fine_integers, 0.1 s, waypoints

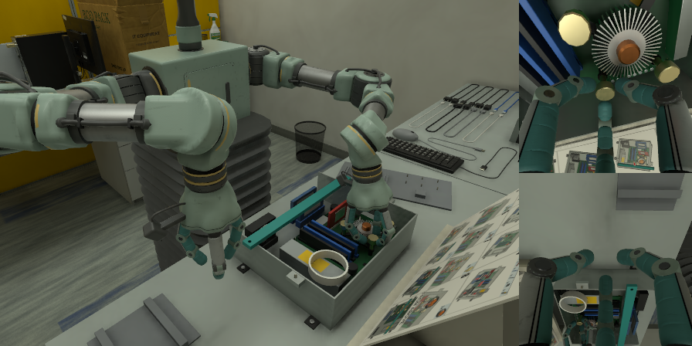R 491 -303 187, 0 0 -100, -87 49 0, 32, tips 0 -24 147, 21 12 147, -21 12 147. L 586 60 66, 23 4 -97, -21 98 -1, 27, tips 0 22 146, 19 -11 147, -18 -11 146. Base. Camera 833 -525 587, -62 59 -51, 70 72 -2
49058,-30321,18707,-15876,27085,2,3236,0,-2417,14677,2095,1191,14689,-2089,1236,14695,58557,5955,6642,-3073,28943,257,2671,0,2162,14619,1861,-1078,14689,-1782,-1099,14608,0,0,0

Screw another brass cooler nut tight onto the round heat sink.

49056,-30274,18749,-15900,27129,91,3213,0,-2441,14719,2090,1177,14694,-2055,1227,14684,58598,5944,6541,-4595,28760,100,2803,0,2118,14695,1876,-1096,14698,-1996,-1104,14683,26,-6,-11
